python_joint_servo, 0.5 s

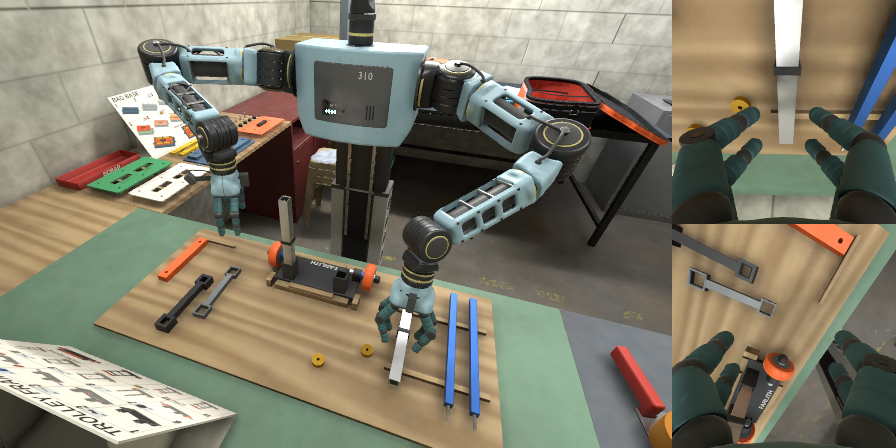R joints 104 65 -121 130 82 -74 -141, 359 -233 179, -1 -2 -100, -90 -43 2, 97, tips 19 -56 131, 19 57 131, -19 56 131, -19 -56 131. L joints 73 54 -101 101 -117 59 145, 498 239 86, 24 -2 -97, 1 100 -2, 46, tips 19 31 131, 19 -31 131, -19 -31 131, -19 31 131. Torso joints 809. Base. Camera 927 222 652, -78 -24 -58, -31 95 3
right.servo_j([1.809, 1.139, -2.105, 2.263, 1.438, -1.288, -2.469])
right.gripper.move(0.097)
right.move_thumb(0.019, -0.056, 0.131)
right.move_index(0.019, 0.057, 0.131)
right.move_middle(-0.019, 0.056, 0.131)
right.move_ring(-0.019, -0.056, 0.131)
left.servo_j([1.276, 0.946, -1.756, 1.762, -2.042, 1.031, 2.533])
left.gripper.move(0.046)
left.move_thumb(0.019, 0.031, 0.131)
left.move_index(0.019, -0.031, 0.131)
left.move_middle(-0.019, -0.031, 0.131)
left.move_ring(-0.019, 0.031, 0.131)
torso.move(0.809)
base.move(0.000, 0.000, 0.000)

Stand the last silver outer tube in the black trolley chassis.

right.move_index(0.019, 0.057, 0.132)
right.move_middle(-0.019, 0.057, 0.131)
right.move_ring(-0.019, -0.057, 0.131)
left.servo_j([1.249, 0.922, -1.763, 1.723, -2.071, 1.017, 2.546])
left.gripper.move(0.044)
left.move_thumb(0.019, 0.029, 0.131)
left.move_index(0.019, -0.029, 0.131)
left.move_middle(-0.019, -0.029, 0.131)
left.move_ring(-0.019, 0.029, 0.131)
